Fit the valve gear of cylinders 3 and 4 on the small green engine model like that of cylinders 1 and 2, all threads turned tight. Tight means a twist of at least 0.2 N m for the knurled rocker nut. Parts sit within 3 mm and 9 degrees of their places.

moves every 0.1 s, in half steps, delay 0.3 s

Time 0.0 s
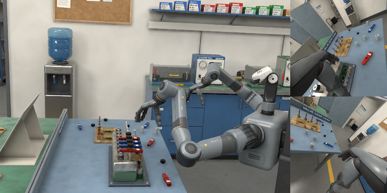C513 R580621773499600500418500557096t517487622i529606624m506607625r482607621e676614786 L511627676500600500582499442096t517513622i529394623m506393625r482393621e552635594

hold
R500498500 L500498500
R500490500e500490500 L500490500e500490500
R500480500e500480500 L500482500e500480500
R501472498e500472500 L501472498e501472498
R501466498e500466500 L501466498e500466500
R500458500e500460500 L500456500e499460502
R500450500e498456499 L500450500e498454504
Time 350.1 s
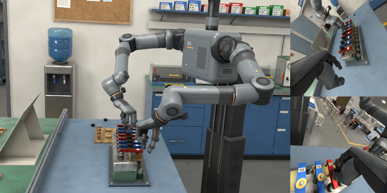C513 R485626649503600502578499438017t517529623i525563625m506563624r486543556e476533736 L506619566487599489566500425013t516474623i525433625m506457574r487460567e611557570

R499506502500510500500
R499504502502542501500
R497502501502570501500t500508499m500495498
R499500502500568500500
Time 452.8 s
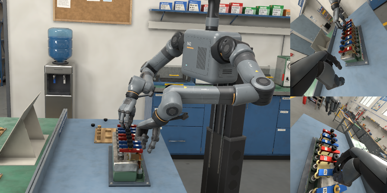C513 R484628661500600502465502406021t516528623i525566624m506565624r486543556e506571771 L506619566487599489566500425013t516474623i525433625m506457574r487460567e611557570

R497498501501406498500
R502498501499406497500
R503498499499436497500i500496499
Ri500496499
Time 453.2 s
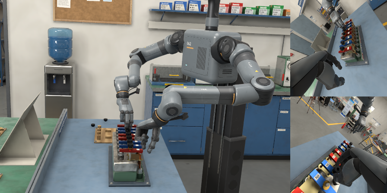C513 R483628661499600501535501406021t516528623i525567624m506564624r486543556e490554766 L506619566487599489566500425013t516474623i525433625m506457574r487460567e611557570

R501498503
R500498504500500500500i500497500
hold
hold
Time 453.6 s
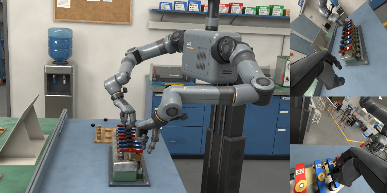C513 R484628661500600500573500432022t516527623i525566624m506565624r486543556e486553756 L506619566488599489566500425013t516474623i525433625m506457574r487460567e611557570

Rt501500501i500501501m500501501r500497510
R498500499500504500500t501503501i500502501
R497500501500508500500m500501500
R499500502500516500500t501504500i500501500r500500503
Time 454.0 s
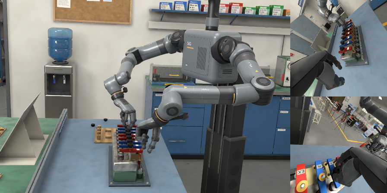C513 R484628661500600500573500432021t516527623i525565624m506566624r486543556e486553757 L506619566487599489566500425013t516474623i525433625m506457574r487460567e611557570

R502502501500546500500i500497499m500497499
R502502501502578501500t501504499i500494499m500496499r500501498
R502500501500590500500i500495499r500500497e536512558
R501502498499592502500t501506498m500497499
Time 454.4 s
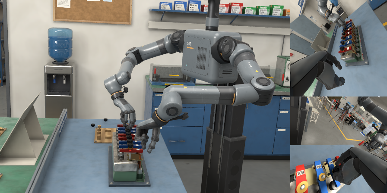C513 R483627661501600501568500427021t517530624i525568625m506567625r487540566e486552758 L506619566487599489566500425013t516474623i525433625m506457574r487460567e611557570

R501502498499592502500t501506498i500496499m500496499r500500497
R501500498499594502500t501507498i500495499r500500497
R501500498499598502500t501509498m500496499
R499500497499600502500i500495499r500500497
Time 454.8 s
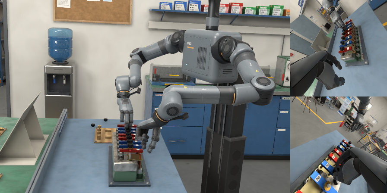C513 R484628661501600502513502401018t517531623i525566625m506565624r487540564e493556769 L506619566487599489566500425013t516474623i525433625m506457574r487460567e611557570

R499500497501600503500t501510497i500494498m500495498
R499500497501598503500t501511497i500494499m500495499r500501497
R496502498501598503500
R496500498501600503500e553562412
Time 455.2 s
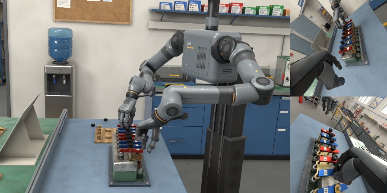C513 R484628661501600501444501417017t517531623i525565625m506564624r487540561e509574770 L506619566487599489566500425013t516474623i525433625m506457574r487460567e611557570

R498500499502598501500r500501499
R496502498502598501500
R496500498502598501500e539528392
R498500499502596501500
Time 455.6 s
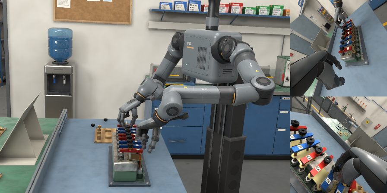C513 R484628660501600500403501476017t516530623i525564625m506563624r487541558e523590755 L506619566487599489566500425013t516474623i525433625m506457574r487460567e611557570

R498500499502564501500
R500500500503528499500
hold
Rt503510497i500497499m500496498r500501499
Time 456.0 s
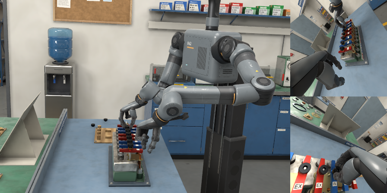C513 R484628660501600500411501546017t516530623i525563625m506563624r487542557e531597734 L506619566487599489566500425013t516474623i525433625m506457574r487460567e611557570

Rt503508498i500498499m500497499
hold
Rt501505499m500498499
R497500501500498500500t500501500i500499500m500499500
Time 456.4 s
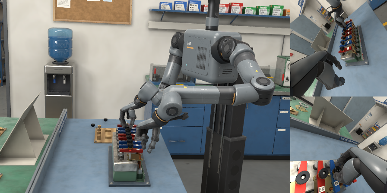C513 R484628660501600500418501557017t516530623i525564625m506564624r487542557e533597729 L506619566487599489566500425013t516474623i525433625m506457574r487460567e611557570

R497500501500496500500t499499500i500501500m500501500
R499500502500496500500t500499500m500502500
R500500500500480500500t500498500i500502500m500503500
R500502500500444500500t500498500i500503500m500503500e475494563
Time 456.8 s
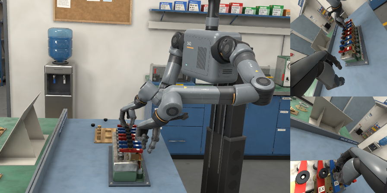C513 R484628660501600501417501556018t516529623i525564625m506564624r486543556e533597729 L506619566487599489566500425013t516474623i525433625m506457574r487460567e611557570

R501500503500414500500
R502500505498404499500i500502500r500499502
R503500504498402499500e457462604
R502500501498402499500
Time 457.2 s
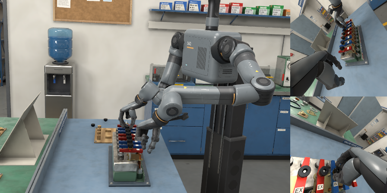C513 R483628660501600501407500538023t516527624i525566625m506567625r486543556e530596736 L506619566487599489566500425013t516474623i525433625m506457574r487460567e611557570

R500498500498402499500r500499504
R500498500498402499500r500499505e442430576
R500498500498402499500t501500500r500499506
R499498502499402497500r500499505
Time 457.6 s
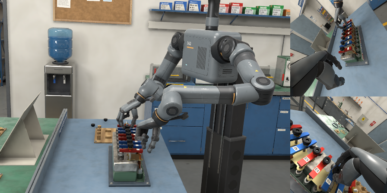C513 R484628661500600501406501466025t516526624i525568625m506568625r487542558e521589758 L506619566487599489566500425013t516474623i525433625m506457574r487460567e611557570

R498498504499404497500
R497498501499404497500r500500502
R496498500499408497500r500500501
R496498500498410499500
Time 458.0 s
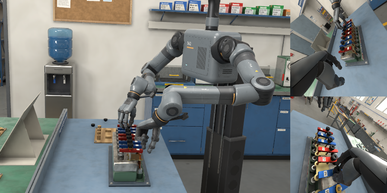C513 R484628661500600502453502412025t517526624i525568625m506568625r487541564e507573771 L506619566487599489566500425013t516474623i525433625m506457574r487460567e611557570

R496498500498410499500
R500498500499406497500i500499500e461478440
R505498498500410496500m500503501
R505498498500442496500
